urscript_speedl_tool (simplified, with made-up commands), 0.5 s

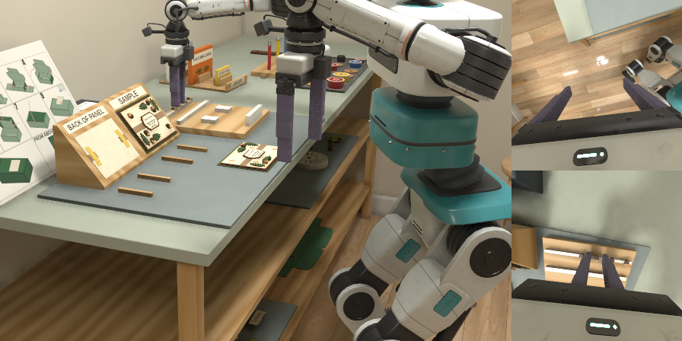R -211 571 2030, 0 100 0, 29 0 96, 27. L 86 419 1230, 0 100 0, 44 0 90, 126. Base. Camera 626, 1 36 93, 100 -2 0

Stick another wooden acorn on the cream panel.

right: speedl(in_tool([0.000, 0.000, -0.001, 0.00, 0.00, 0.00]), a=5)
right: rq_move(239)
left: speedl(in_tool([0.000, 0.000, 0.000, 0.00, 0.00, 0.00]), a=5)
left: rq_move(4)
set_base([0.000, 0.000, 0.000])
